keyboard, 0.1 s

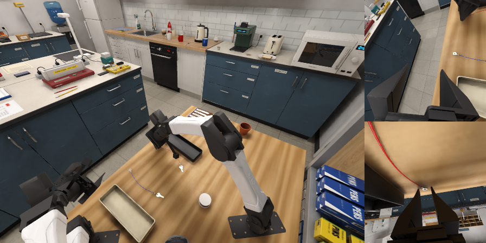R -132 640 527, -49 80 34, -57 0 -82, 27. L -350 533 326, 1 55 83, 72 57 -39, 75. Camera 654, 0 66 75, 100 0 0

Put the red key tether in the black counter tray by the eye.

R> a3 r5 w2
